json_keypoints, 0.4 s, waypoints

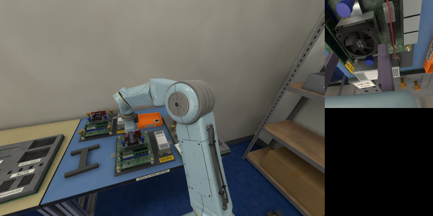R 518 189 94, 0 -1 -100, 100 -1 0, 64. Camera 26 160 527, 82 -23 -53, -28 -96 0
{"arm": {"points": [517.8, 189.6, 214.0, 476.1, 188.9, 94.0, 559.8, 188.3, 94.1]}}

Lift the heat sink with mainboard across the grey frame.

{"arm": {"points": [517.0, 189.0, 178.6, 474.8, 188.7, 58.7, 558.5, 188.8, 58.5]}}
